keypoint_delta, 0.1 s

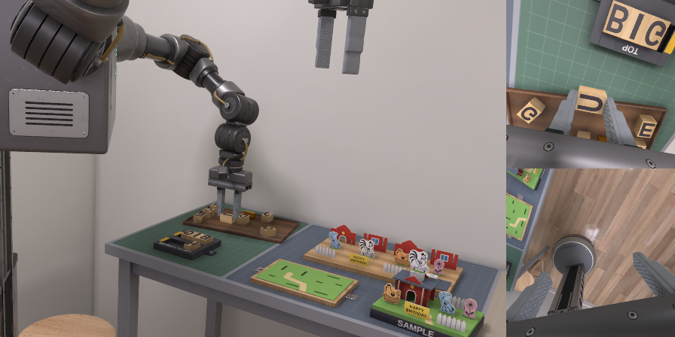R 119 29 821, 0 100 0, 19 0 -98, 110. L -32 477 1497, 1 100 0, -90 1 43, 35. Base. Camera 548, 2 23 97, 100 -7 0

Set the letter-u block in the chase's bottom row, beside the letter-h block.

R500500500 L470501464503500476493501522 B500500500
